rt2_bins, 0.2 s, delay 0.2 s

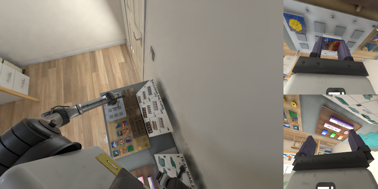R 75 -210 1077, -20 7 -98, -7 -100 -6, 94. L 288 368 894, -1 0 -100, -62 -78 0, 44. Base. Camera 207 31 1794, 30 20 -93, 56 -83 0

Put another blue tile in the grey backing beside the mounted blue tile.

0 128 128 128 128 128 128 0 130 129 119 128 127 127 161 128 128 128
